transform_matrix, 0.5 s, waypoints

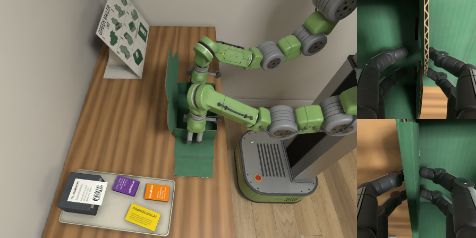R 566 -79 32, 11 -5 -99, 4 100 -5, 9, tips 18 -13 143, 18 11 142, -18 11 142, -18 -13 143. L 575 158 27, 5 0 -100, 3 100 0, 26, tips 19 21 146, 18 -21 147, -18 -22 147, -18 22 147. Base. Camera 625 634 867, 1 -55 -83, -100 -2 0
right matrix: -0.994 0.038 0.105 0.566 0.032 0.998 -0.053 -0.079 -0.107 -0.049 -0.993 0.032; gripper: 0.009; thumb: 0.018 -0.013 0.143; index: 0.018 0.011 0.142; middle: -0.018 0.011 0.142; ring: -0.018 -0.013 0.143
left matrix: -0.998 0.030 0.050 0.575 0.030 1.000 -0.001 0.158 -0.050 0.001 -0.999 0.027; gripper: 0.026; thumb: 0.019 0.021 0.146; index: 0.018 -0.021 0.147; middle: -0.018 -0.022 0.147; ring: -0.018 0.022 0.147
base: 0.000 0.000 0.000

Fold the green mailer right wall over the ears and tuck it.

right matrix: -0.995 0.037 0.092 0.565 0.033 0.999 -0.040 -0.080 -0.094 -0.037 -0.995 0.036; gripper: 0.041; thumb: 0.018 -0.029 0.146; index: 0.018 0.029 0.146; middle: -0.018 0.029 0.145; ring: -0.018 -0.028 0.146
left matrix: -0.988 0.084 0.133 0.573 0.083 0.996 -0.013 0.156 -0.133 -0.002 -0.991 0.097; gripper: 0.022; thumb: 0.019 0.020 0.147; index: 0.018 -0.020 0.147; middle: -0.018 -0.020 0.147; ring: -0.018 0.020 0.147
